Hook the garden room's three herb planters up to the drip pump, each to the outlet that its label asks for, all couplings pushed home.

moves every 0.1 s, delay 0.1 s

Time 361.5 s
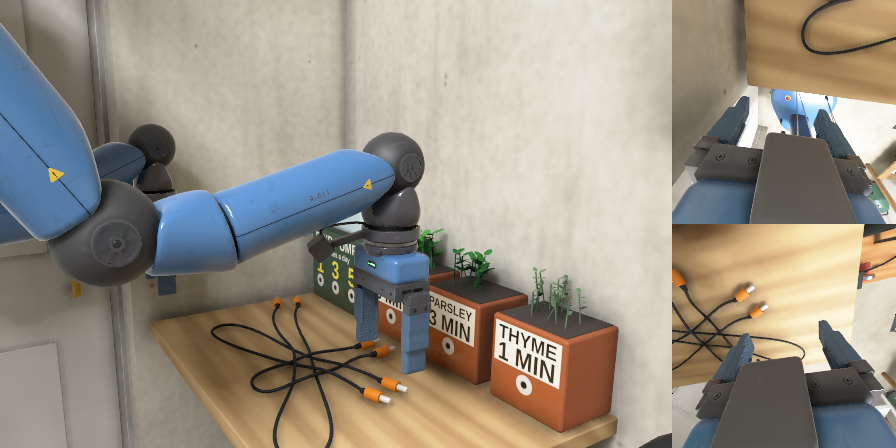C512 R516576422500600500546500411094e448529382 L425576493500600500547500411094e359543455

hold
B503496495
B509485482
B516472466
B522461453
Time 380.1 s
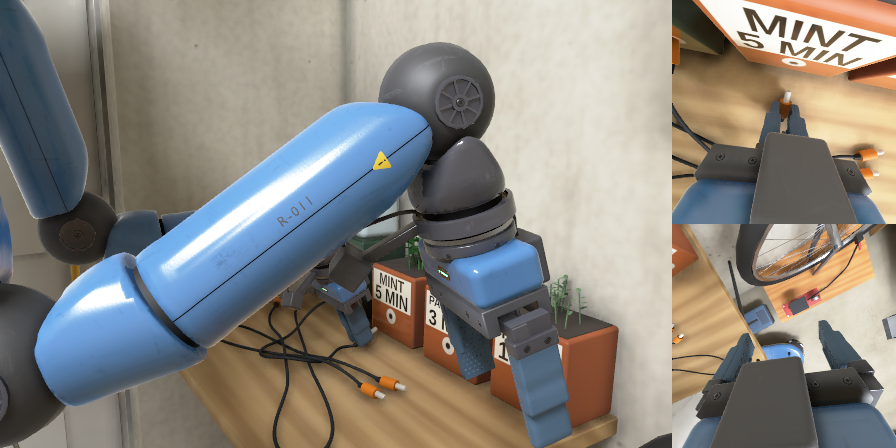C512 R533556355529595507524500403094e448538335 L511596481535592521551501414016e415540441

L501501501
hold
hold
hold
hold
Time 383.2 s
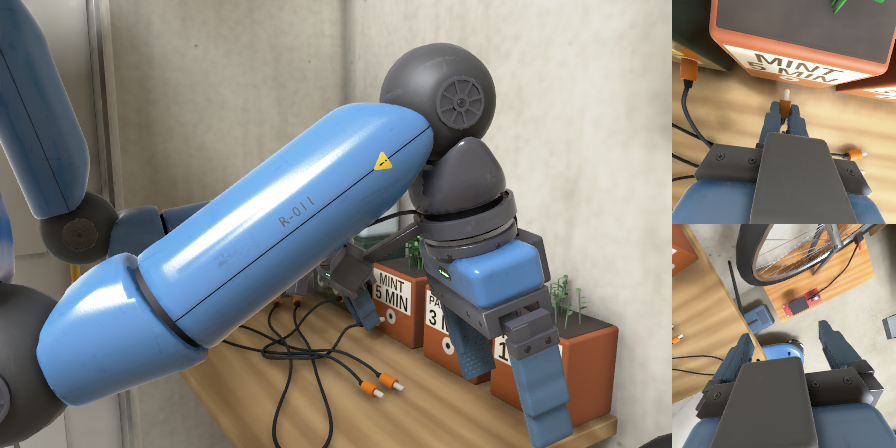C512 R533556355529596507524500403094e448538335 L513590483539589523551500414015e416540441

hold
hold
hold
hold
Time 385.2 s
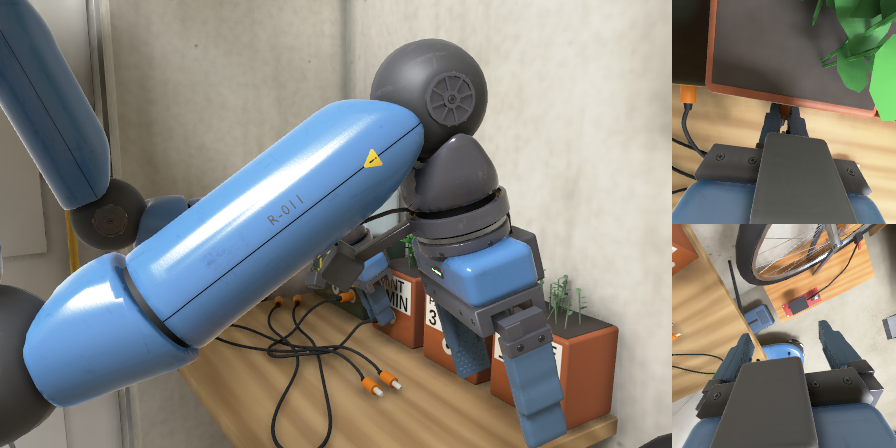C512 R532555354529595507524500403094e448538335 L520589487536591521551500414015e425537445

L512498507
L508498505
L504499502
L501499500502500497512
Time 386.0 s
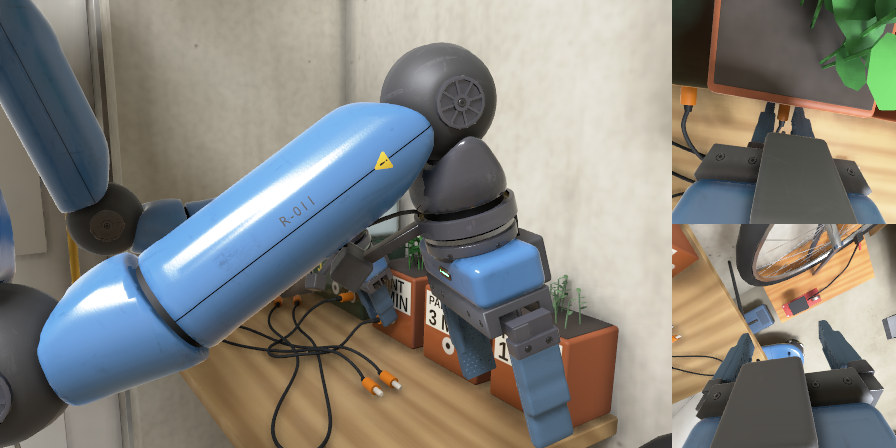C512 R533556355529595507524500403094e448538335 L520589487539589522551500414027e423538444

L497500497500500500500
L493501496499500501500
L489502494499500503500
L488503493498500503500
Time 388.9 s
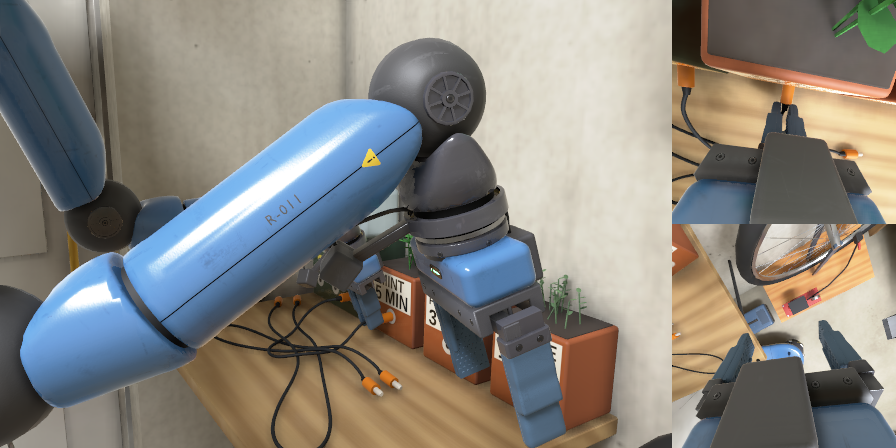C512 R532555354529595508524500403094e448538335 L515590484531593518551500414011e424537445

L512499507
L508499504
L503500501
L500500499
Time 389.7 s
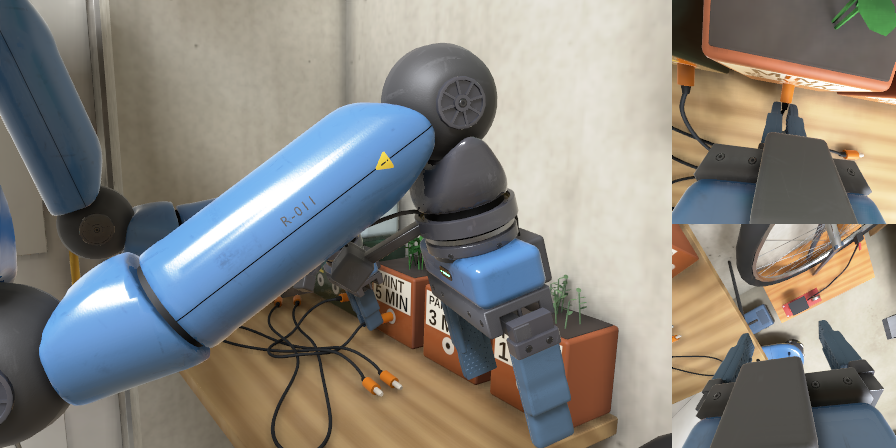C512 R533556355529596507524500403094e448538335 L515590484534592520551500414011e420539443

hold
L499500499500500500519
hold
hold
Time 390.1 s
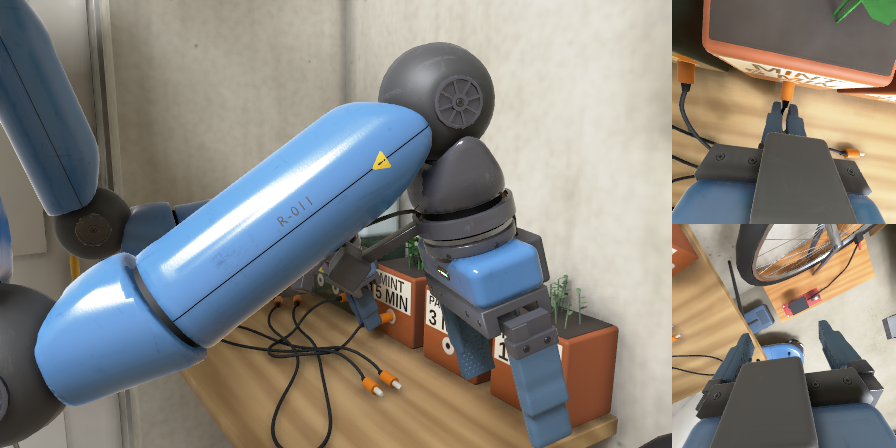C512 R533556355529595507524500403094e448538335 L514590483534592520551500414011e420539443

hold
hold
hold
hold
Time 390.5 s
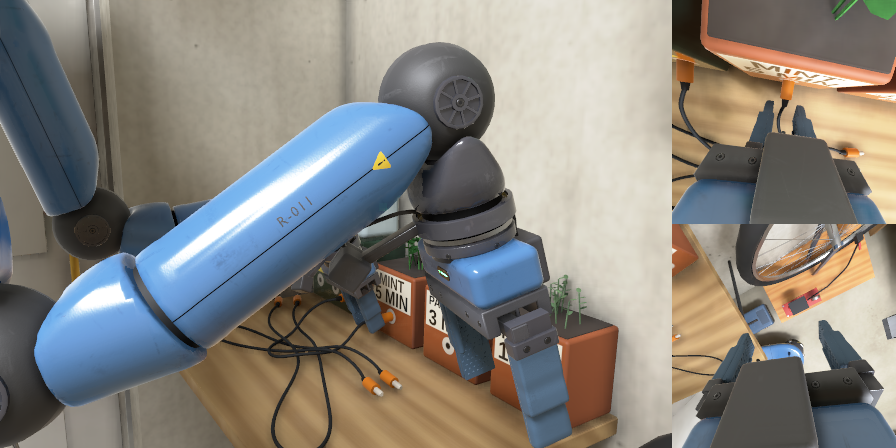C512 R533556355529595507524500403094e448538335 L514590483534592520551500414030e419539443

L497496499
L494492497
L491486493500504500500
L489482489500509500500
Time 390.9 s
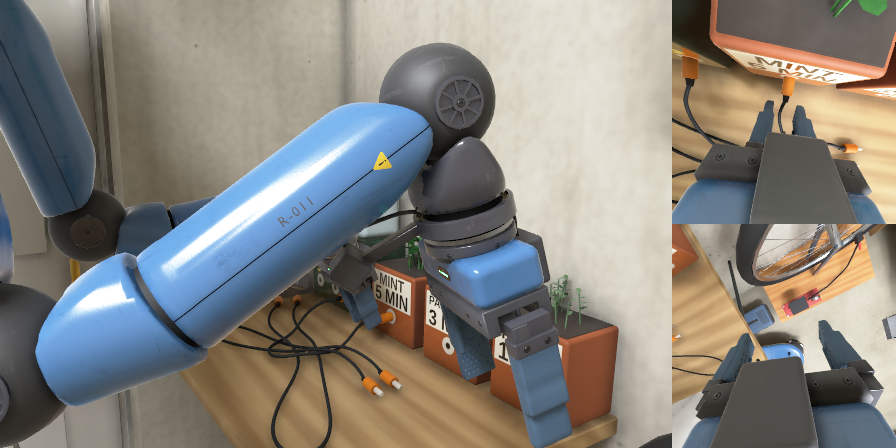C512 R533556355529596507524500403094e448538335 L512588482534592520550500413030e418539442

L491484483500517500500
L496488479500525500500
L501493476500530500500
L505496474500532500500
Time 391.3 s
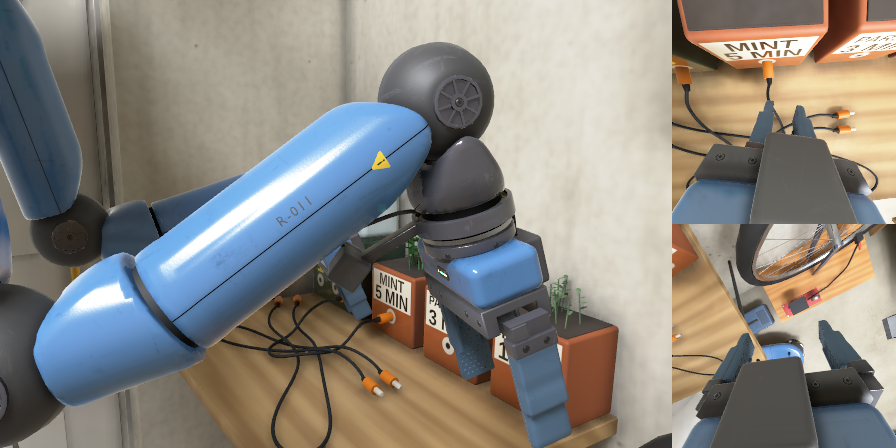C512 R533556355529595507524500403094e448538335 L509582475538592511527500404030e413541440

L507498474500533500500
L508500474500533500500
L508501474500533500500
L508502474499533500500
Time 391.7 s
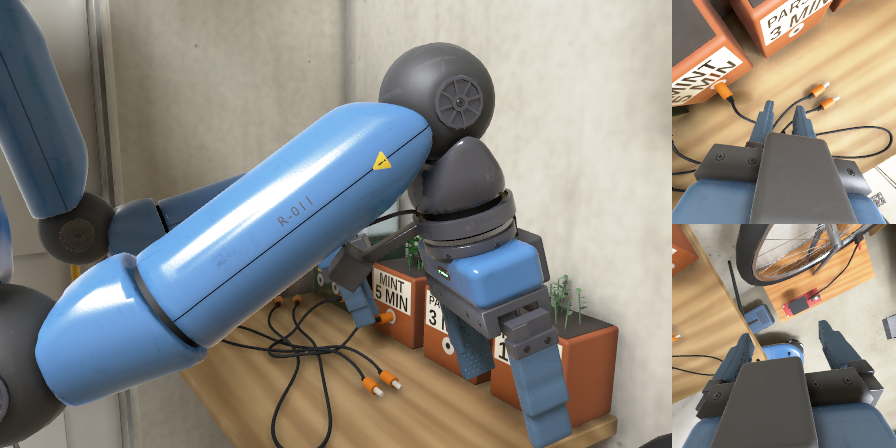C512 R533556355529595507524500403094e448538335 L513581462538592489472500404030e415540441

L509503475499532500500
L509505476500532500500
L508507478500532500500
L507508481500529500500
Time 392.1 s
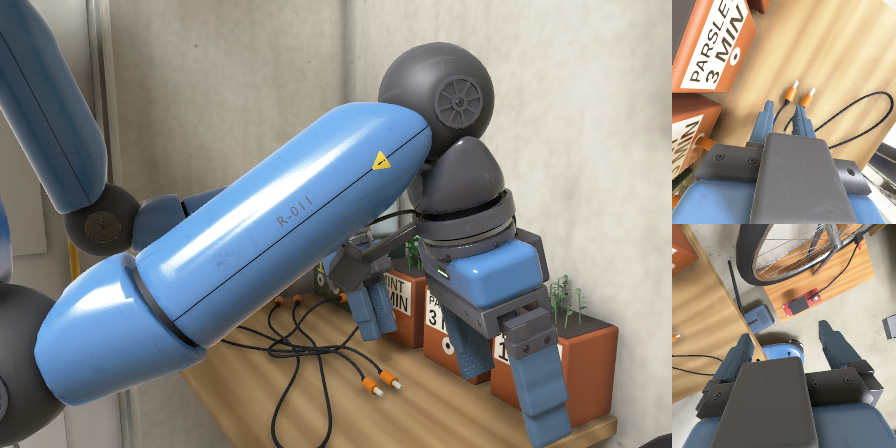C512 R533556355529595507524500403094e448538335 L516583452528592472429500429030e423538443

L504507487500521500500
L502505493500514500500
L500503497500507500500
hold
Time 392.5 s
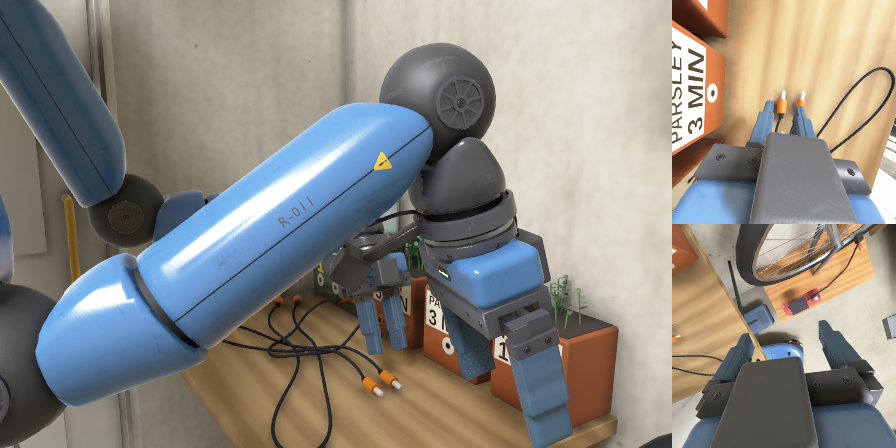C512 R533556355529595507524500403094e448539335 L518586447519592465412500453030e430535444

hold
hold
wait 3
L500507501504497502494
L500514502508495504500
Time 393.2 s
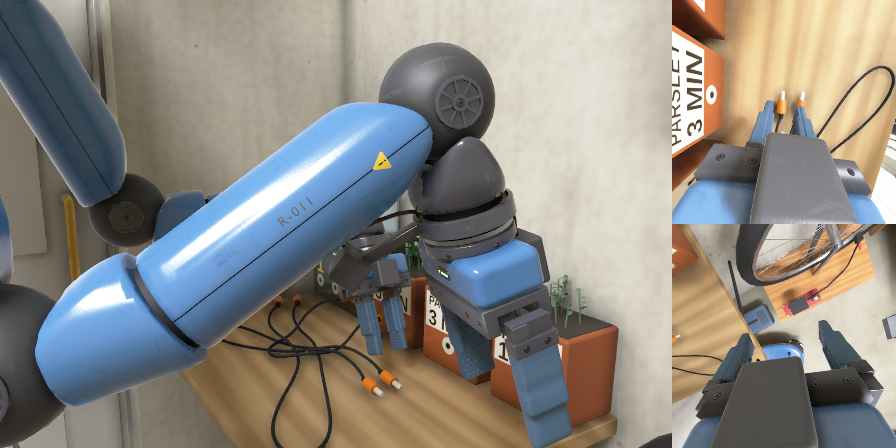C512 R533556355529595507524500403094e448538335 L518586446519592465412500453030e431535444

L499519501508495504500
L500520501506496503500
L500516500
L500510500
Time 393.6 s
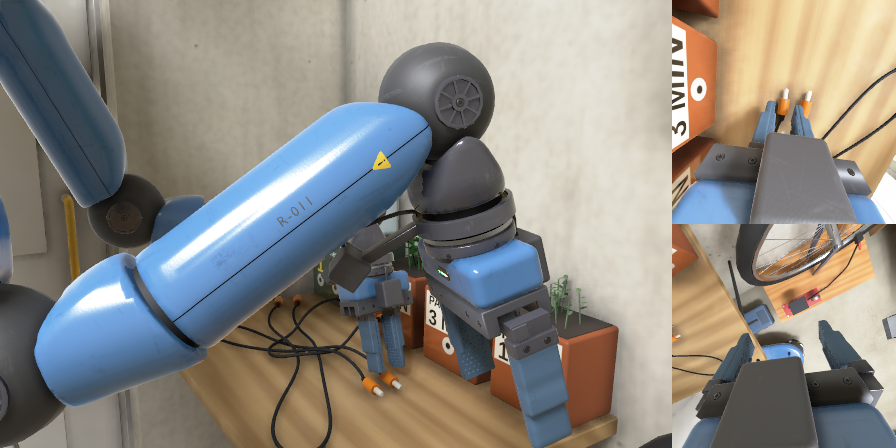C512 R533556355529595507524500403094e448538335 L518594447515596476415500447024e431535442

L499505501
hold
L500500500500499500500
L500499500500499500476
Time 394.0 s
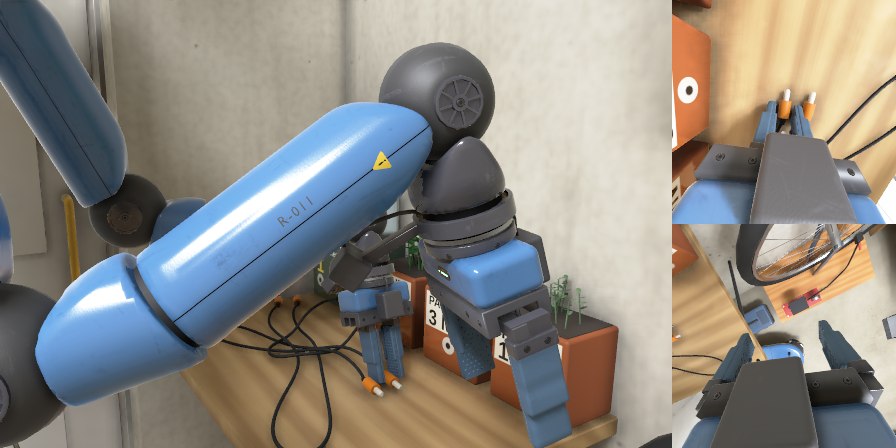C512 R533556355529595507524500403094e448538335 L518597447515596476415500447024e432535442

hold
L500500500
hold
hold
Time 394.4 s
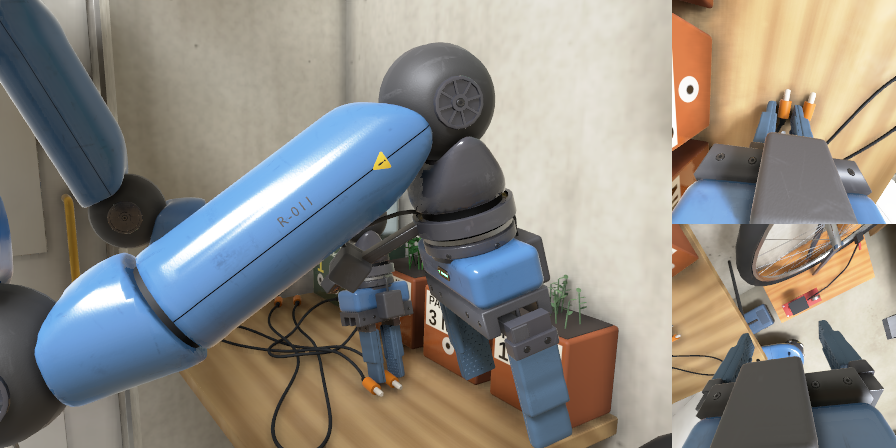C512 R533556355529595507524500403094e448538335 L518597447515596476416500446024e431535442

hold
hold
hold
L500496500
L500491500500498500500
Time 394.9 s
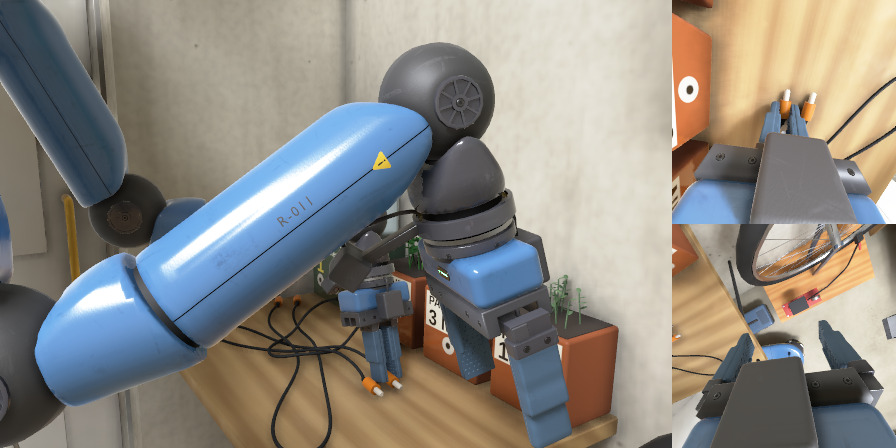C512 R533556355529595507524500403094e448538335 L518597447515596476416500446015e432535442

L500486500500492500500
L501484500499485499500
L502484500499479499500
L502485499499474499500
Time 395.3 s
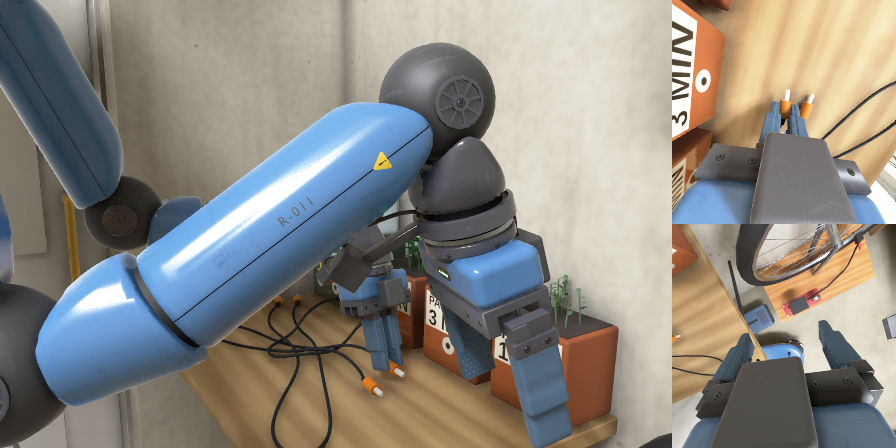C512 R533556355529595507524500403094e448538335 L518593447518596478421501439015e429536442

L504486499498471498500
L506488499499471498500
L508492499499471498500
L511495500499471498500
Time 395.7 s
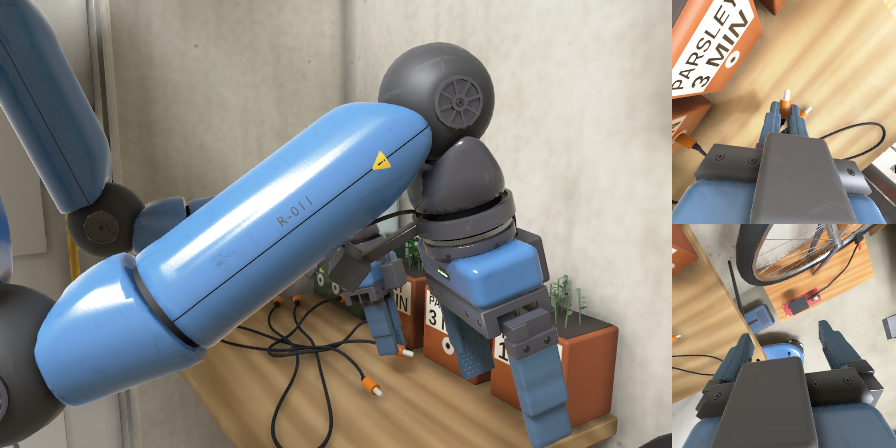C512 R533556355529595507524500403094e448538335 L520586447529595487456501410015e425537439

L513500501499471498500
L513504503500471498500
L512506504500471498500
L511507505500471497500
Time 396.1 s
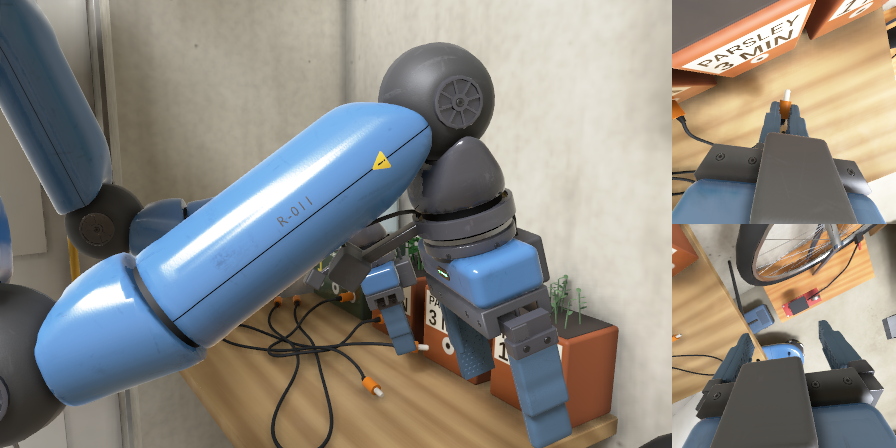C512 R533556355529595507524500403094e448538335 L525585447534594498494500400015e426537437

L510507506501472497500
L509505507501475498500
L507503505500481499500
L504503503500487499500
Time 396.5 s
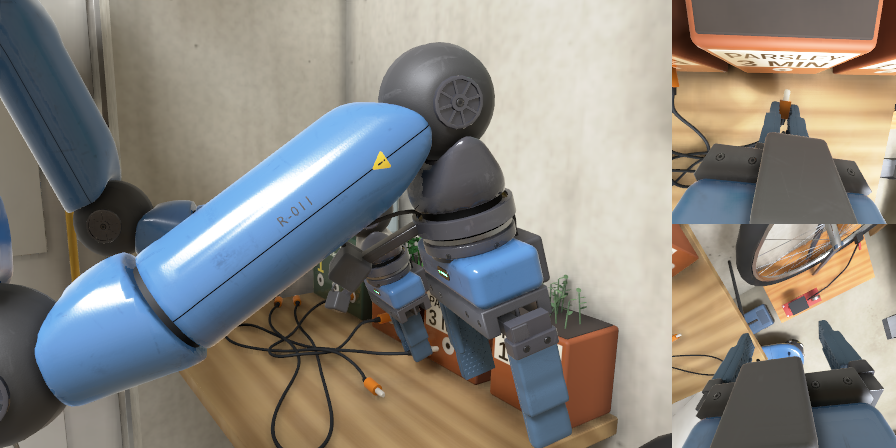C512 R533556355529595507524500403094e448538335 L530589450535592516540501408015e430536436

hold
L500500501500498500500
hold
hold
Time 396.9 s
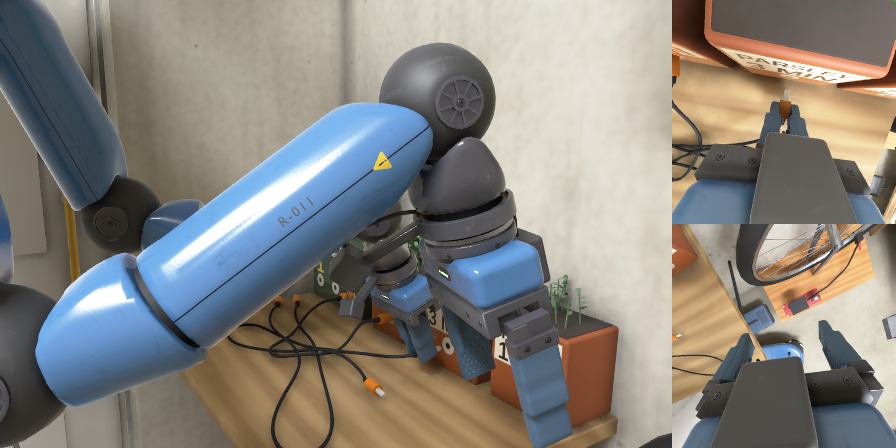C512 R533556355529595507524500403094e448538335 L531589451533592520551500414015e432535435

hold
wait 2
L502500501
L505500503
L508499505
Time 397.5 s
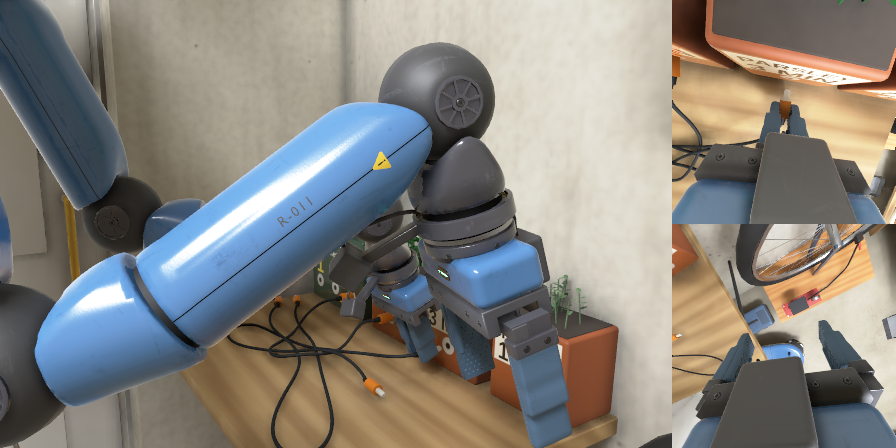C512 R533556355529595507524500403094e448538335 L532590452533592520551500414015e432535435

L509499506
L510499505
L509500505
L507499504
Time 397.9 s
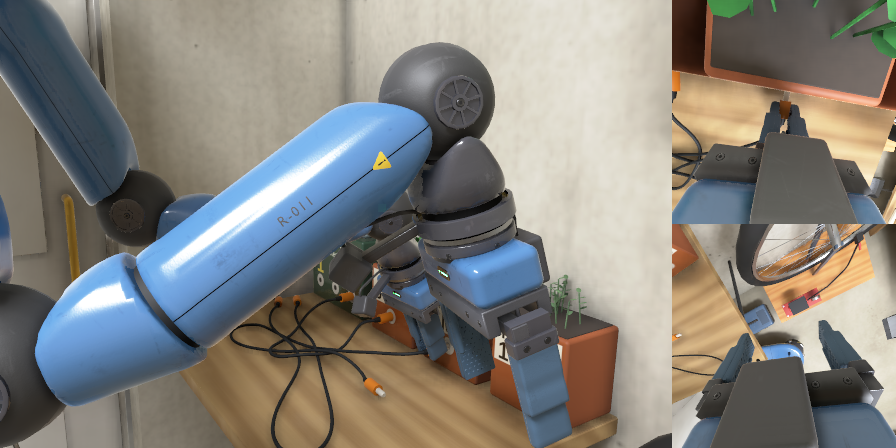C512 R533556355529595507524500403094e448538335 L535590454533592520551500414015e436533436

L506499504500500500500
L506499504
hold
hold
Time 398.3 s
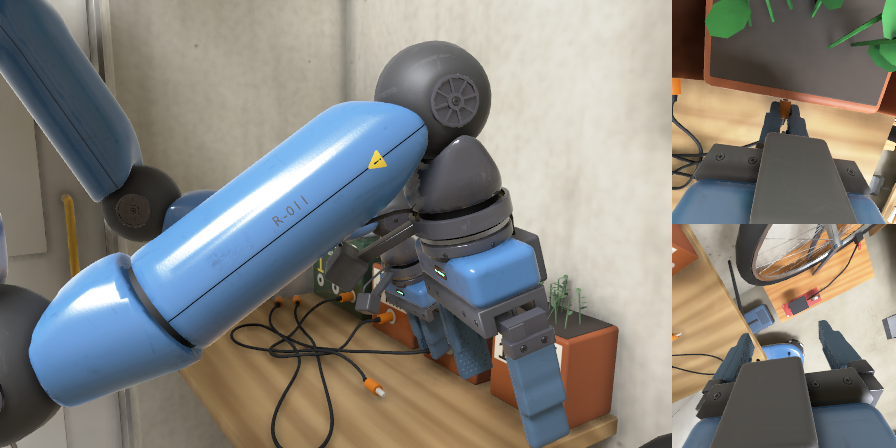C512 R532556354529595507524500403094e448538335 L536589454531593519551501414015e439531437

hold
L504500502
hold
hold
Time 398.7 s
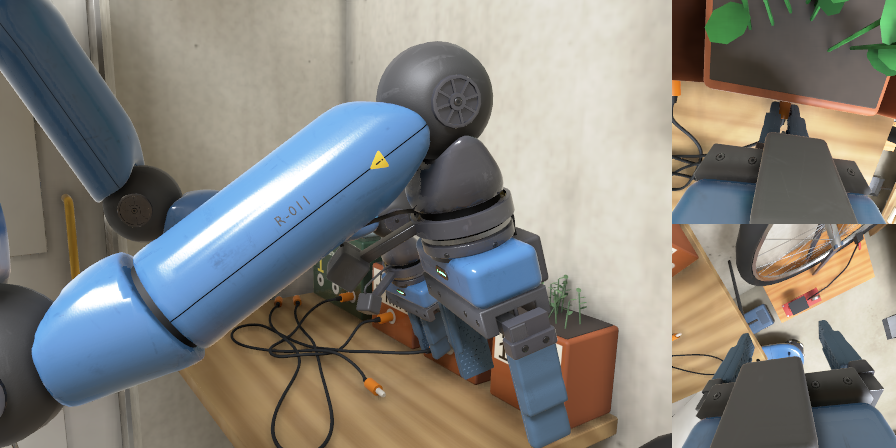C512 R533556355529595507524500403094e448538335 L537590455532593519551501414015e439531437

L506499503
L508499505
L512498507501500498500
L515498509501500497500
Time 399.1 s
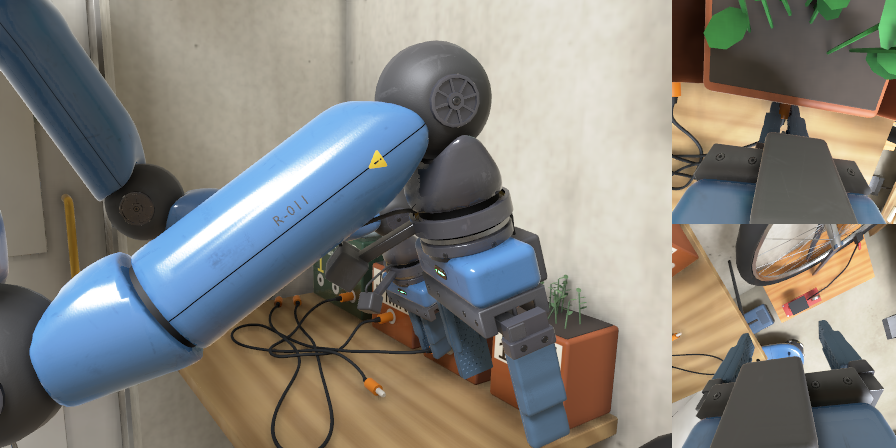C512 R532556354529595507524500403094e448538335 L537589455531593519551501414015e440531437

L517498510
L518498510
L517498510502500496500
hold
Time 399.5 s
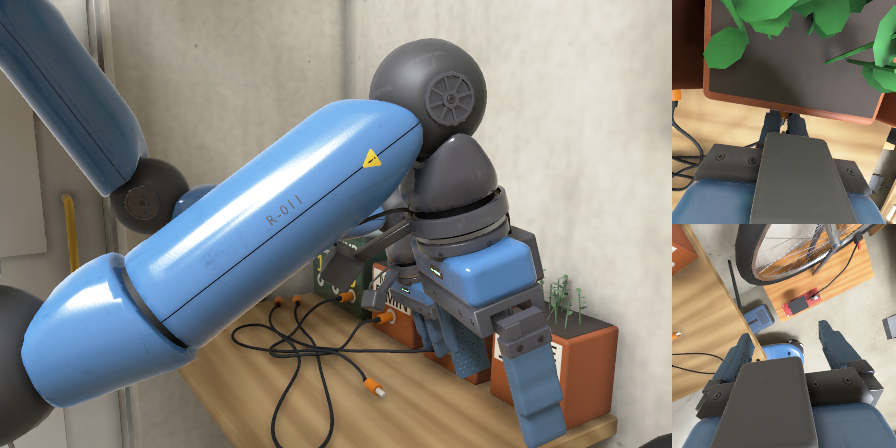C512 R532555354529595507524500403094e448539335 L538589455530594518551501414015e442530438

hold
hold
L511498506
L507498503
L502499501501500497500
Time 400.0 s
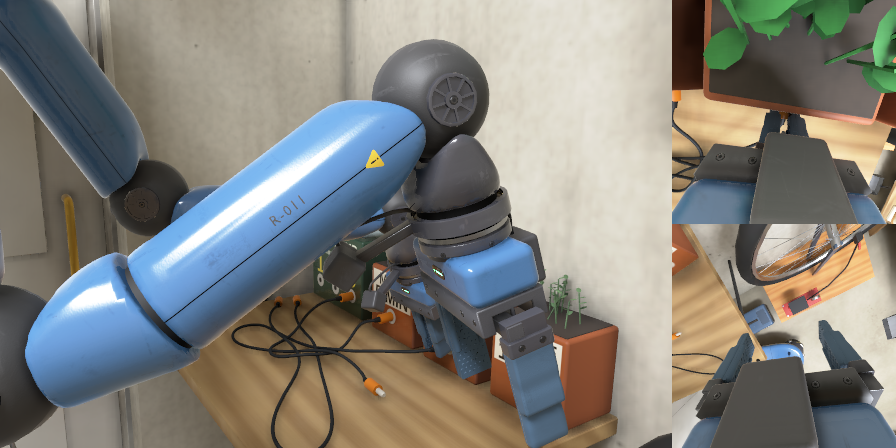C512 R532556354529595507524500403094e448539335 L538589455531593519551501414015e442530438

L499499499
L498499499
hold
hold
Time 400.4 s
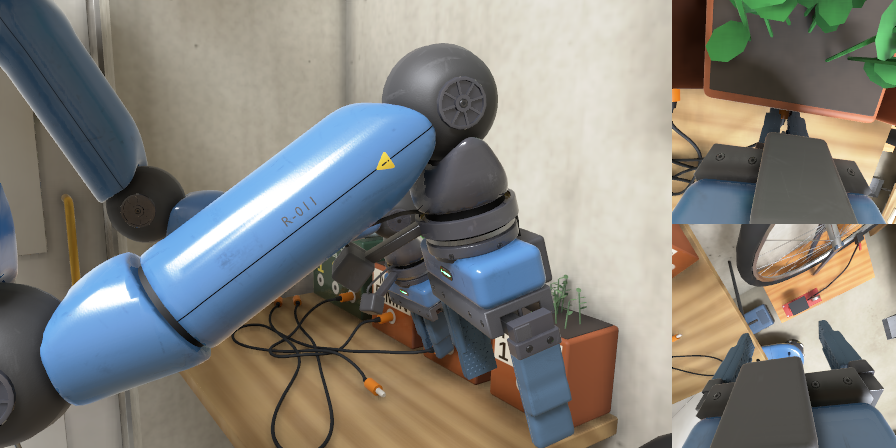C512 R533556355529596507524500403094e448538335 L538590455533593519551500414015e439532437

L498498499500500500516
hold
hold
hold
hold
